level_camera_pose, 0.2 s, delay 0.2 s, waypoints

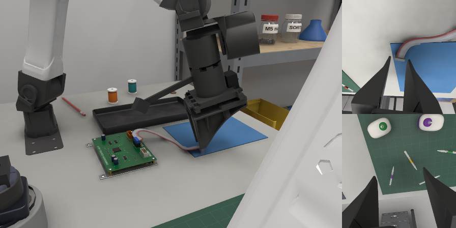R 280 164 175, -5 100 -1, -50 -2 87, 75. L 60 254 472, 29 96 4, -18 1 98, 27. Camera 282, 0 39 92, 100 -1 0
R570541294495600499450498587075 L515563368529596504482501598027

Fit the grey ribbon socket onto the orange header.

L515564368
